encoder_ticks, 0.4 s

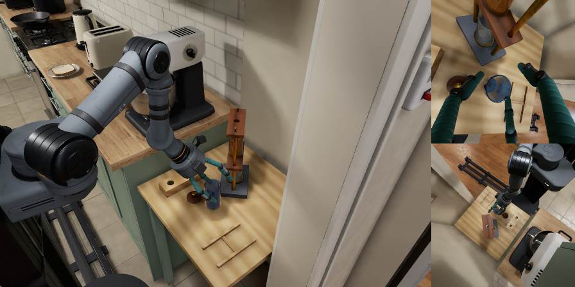R joints 69 -99 62 125 51 -46 111, 514 -52 122, 54 -15 -83, 79 -23 56, 92. Torso joints 881. Base. Camera 184 -699 890, 35 70 -62, 89 -46 -1
2829,920,2755,3476,2631,1522,3314,92,881,0,0,2048

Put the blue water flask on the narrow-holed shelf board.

2832,920,2760,3472,2626,1520,3317,92,881,0,0,2048
